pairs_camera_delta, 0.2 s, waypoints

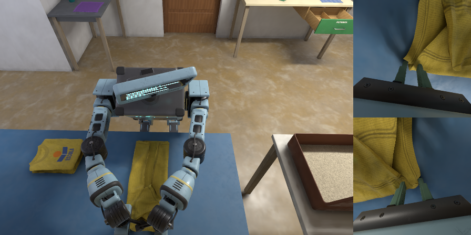R -210 465 897, 0 60 80, -2 80 -60, 33. L -57 476 889, 1 59 81, 4 -81 59, 25. Base. Camera 1000, 0 -65 -76

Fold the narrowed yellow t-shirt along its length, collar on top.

R: position x=+0 y=+1 z=+4 grip=-3 | L: position x=+0 y=+0 z=+4 rotation rx=+0.1 ry=-0.1 rz=+0.0 grip=-3 | base forward=+0 left=+0 turn_left=+0.0
